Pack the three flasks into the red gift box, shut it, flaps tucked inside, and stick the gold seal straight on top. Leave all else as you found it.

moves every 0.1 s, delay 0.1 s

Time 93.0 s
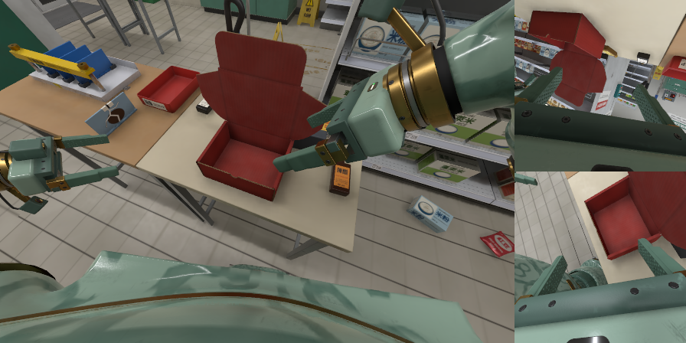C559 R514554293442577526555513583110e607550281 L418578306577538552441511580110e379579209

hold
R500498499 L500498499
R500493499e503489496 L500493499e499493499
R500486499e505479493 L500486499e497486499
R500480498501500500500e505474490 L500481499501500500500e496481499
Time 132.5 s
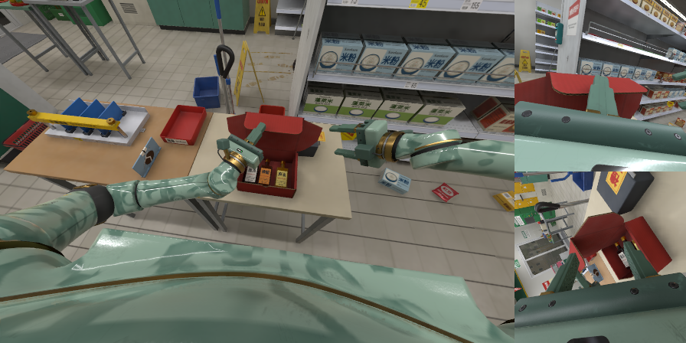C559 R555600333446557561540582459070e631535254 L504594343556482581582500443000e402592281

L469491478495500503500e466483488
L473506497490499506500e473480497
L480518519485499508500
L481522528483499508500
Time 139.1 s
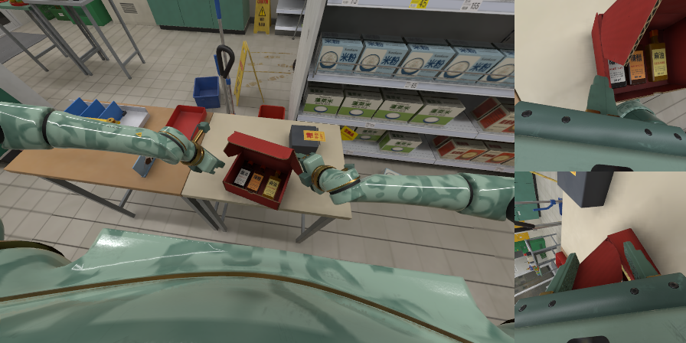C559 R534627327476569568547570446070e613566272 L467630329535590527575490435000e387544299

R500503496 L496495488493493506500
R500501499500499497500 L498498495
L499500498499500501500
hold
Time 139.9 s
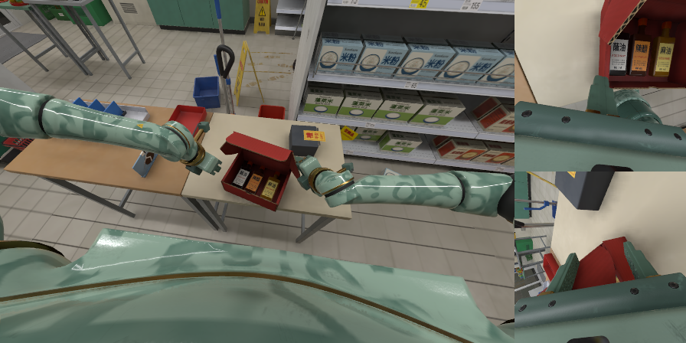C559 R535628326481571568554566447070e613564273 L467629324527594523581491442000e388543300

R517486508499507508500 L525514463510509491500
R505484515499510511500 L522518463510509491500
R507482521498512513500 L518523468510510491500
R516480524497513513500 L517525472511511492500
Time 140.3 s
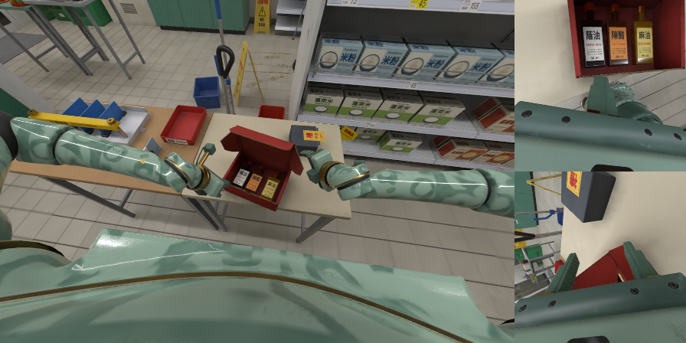C559 R540622331480569569539571441070e617560270 L476636309542586530571490430000e387558295

R518481522498513513500 L519521478512510494500
R515483519499512513500 L522518483513509494500e510531492
R510485517500512514500 L524517491512507495500e515528496
R505487515500511513500 L524516498509505497500
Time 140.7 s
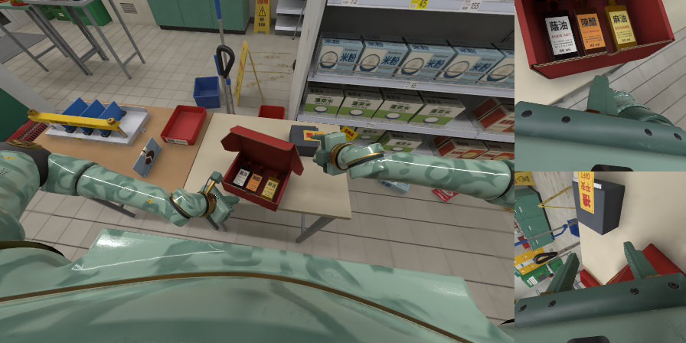C559 R547614340480567571512574433070e620557268 L485645300555575538560496420000e391572291

R502493509500507508500 L521510505505503498500
R501498502 L517504510
L514500511500500500500
L513499511
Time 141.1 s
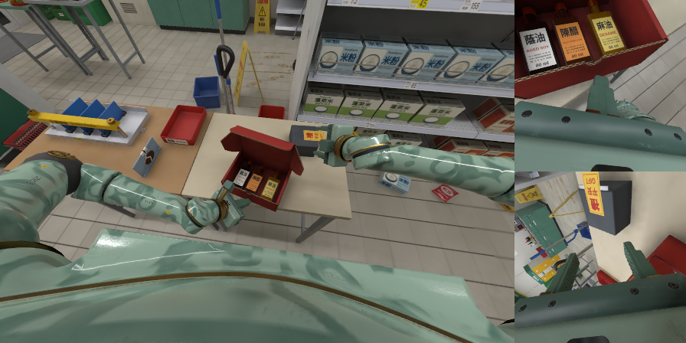C559 R548612343479566573499574433070e620558267 L494648303558571540557500418000e398576293

L513499512
L514499512
L514499512
L514499511
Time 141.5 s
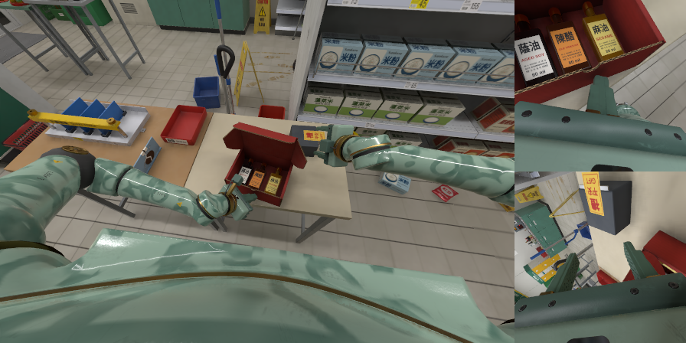C559 R548612343479566573499574433070e620558267 L500648307558571540557500418000e404577297

L514499511e515499510
L511496510
L494483504500498498500
L474469498500495497500
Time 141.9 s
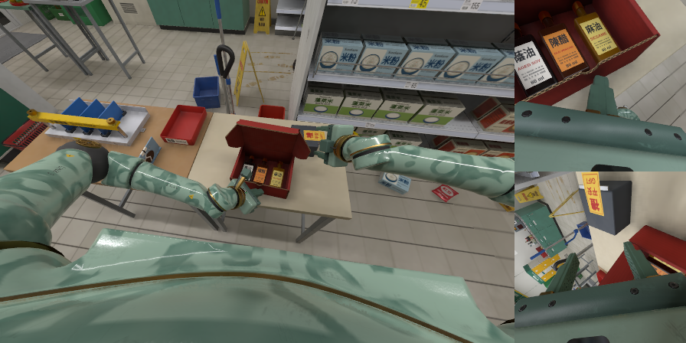C559 R548612343479566573499574433070e620558267 L504647311558571540557500418000e405575299

L463465504500492495500e459479485
L460466516501489493500e460477483
L460470526502488495500e464476483
L459474531504488499500e470478484
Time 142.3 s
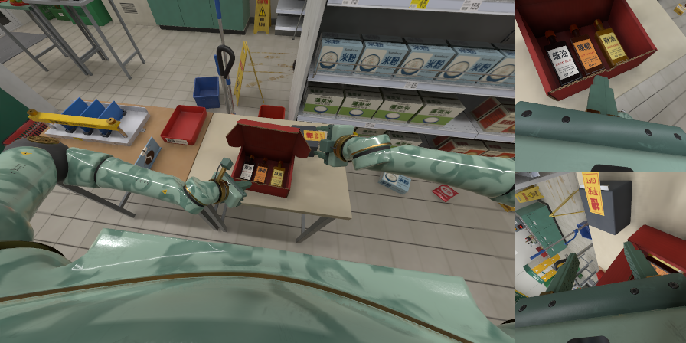C559 R548612343479566573499574433070e621558267 L489633316557566548568496426000e389565293

L460478535506488502500e478479488
L461481538506488504500
L466482543505489504500
R500500500 L473483546504491503500
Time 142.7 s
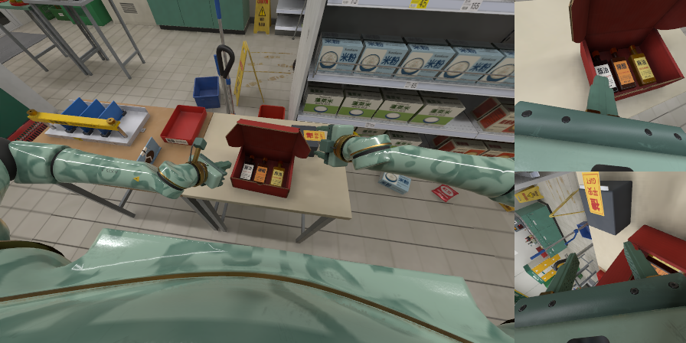C559 R548612343479566573499574433070e621558268 L472624332545564562579503439000e381557289

L488485548500494499500
L501487546496496496500
L505491529496498496500e510490514
Le504494506
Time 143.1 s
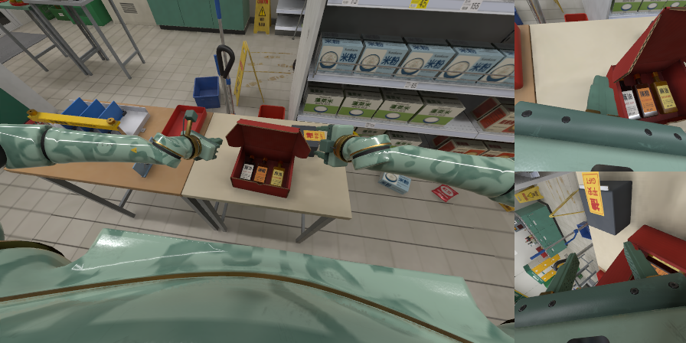C559 R548612343479566573499574433070e620558267 L469618352541564565584501446000e384552293

L500499500
hold
hold
hold
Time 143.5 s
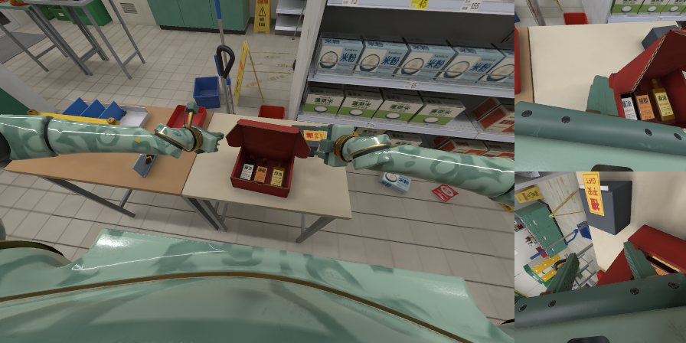C559 R548612343479566573499574433070e620558268 L469618353542564564584500446000e384551294

R493498497503503496500 L504500496500502500500
R486496495506505494500 L508499492500503500500
R483497495 L510500491500503500500
R483500495500502501500 L511501490
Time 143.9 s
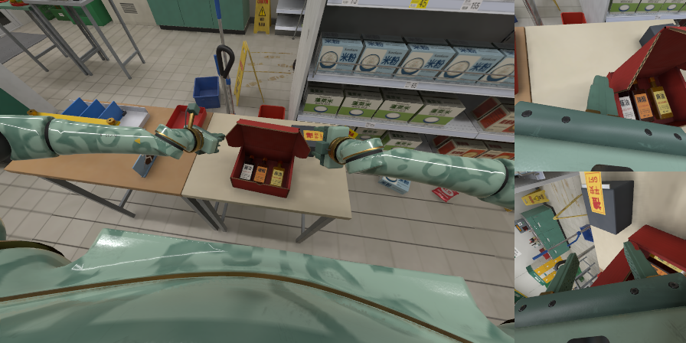C559 R544611342485563576500577437070e617562271 L471618351543564563583500444000e384552294

R484502495497502505500 L512501488500502500500
R486504494496502508500 L512501487500504500500
R489504495494503511500 L511501489500506500500
R492505497492504513500 L510501492500507500500
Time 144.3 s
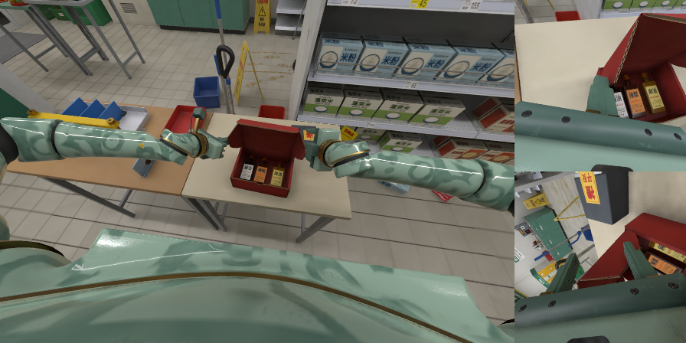C559 R538612340482565574492574433069e614564272 L476619346546564561580500440000e386554295

R493504499491505514500 L510501493500507500500
R493505500491506514500e499498502 L510501494500507500500
R492505501490505513500 L509500495500508499500
R493505501489504512500 L509500497500509499500
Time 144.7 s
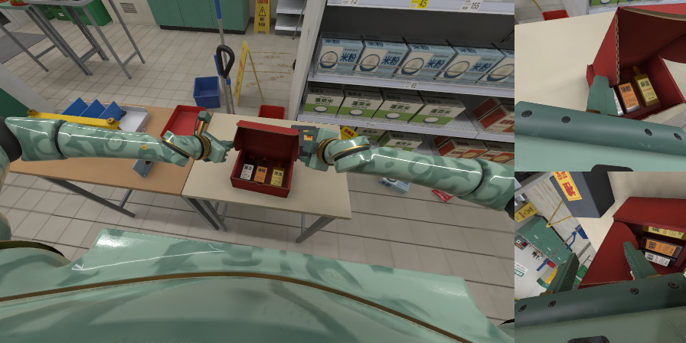C559 R535615339475570566473561425069e614563273 L480619343552564556573500432000e386553296

R493505502488503511500 L509500497500510499500
R493505502489503510500 L508500498500510500500
R496502501493502506500 L505499499500506500500
R499500500
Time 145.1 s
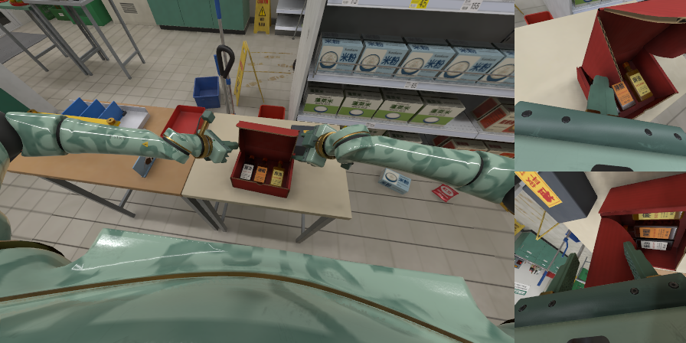C559 R532617340466576556461542418069e613562274 L483619343560564548563499422000e387551297

hold
hold
R497501499501494498500 L500501497500503500500
R494502498503489496500 L500503495500507499500
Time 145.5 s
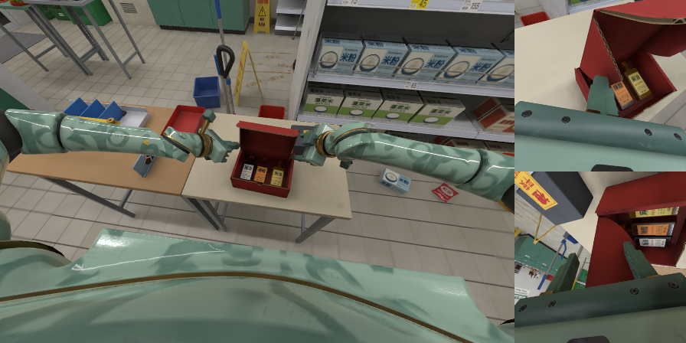C559 R532617340466576555462542418069e613562275 L484619342561564548562499422000e387551297

R493501498504487495500 L499505495500508499500
R494502497504486494500 L499505495500507500500
R495502497506487494500 L500505495500506500500
R495501496509489494500 L500505495500505499500
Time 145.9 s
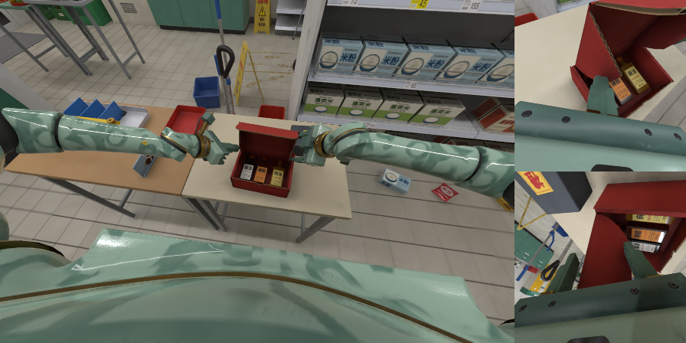C559 R530618339461576552483549415070e613561275 L483621340566563541554498416000e387549297

R495501495510491494500 L500505495500504499500
R495500495510493494500 L499504495500503500500
R496500497507496496500
hold
